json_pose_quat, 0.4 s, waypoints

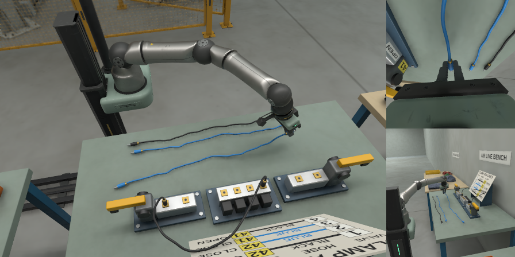R 657 -468 80, 40 -3 -91, -18 98 -11, 13. Base. Camera 201 -990 821, 9 64 -76, 98 -18 -3
{"arm": {"position": [0.657, -0.468, 0.080], "rotation": [0.204, -0.101, 0.973, -0.034], "gripper": 0.013}, "base": [0.000, 0.000, 0.000]}

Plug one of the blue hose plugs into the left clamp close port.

{"arm": {"position": [0.633, -0.511, 0.128], "rotation": [0.171, -0.285, 0.925, -0.183], "gripper": 0.000}}
